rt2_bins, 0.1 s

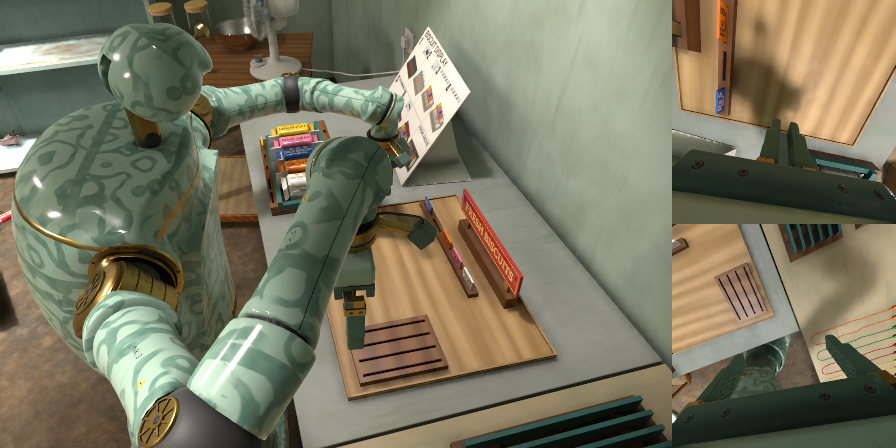R 370 -244 314, 0 0 -100, 0 -100 0, 110. L 491 251 110, 2 -1 -100, -99 -12 -2, 12. Base. Camera 335 -679 838, 4 75 -66, 100 -8 -3

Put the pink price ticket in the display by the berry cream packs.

0 128 128 128 128 128 128 0 140 113 127 128 127 128 228 128 128 128
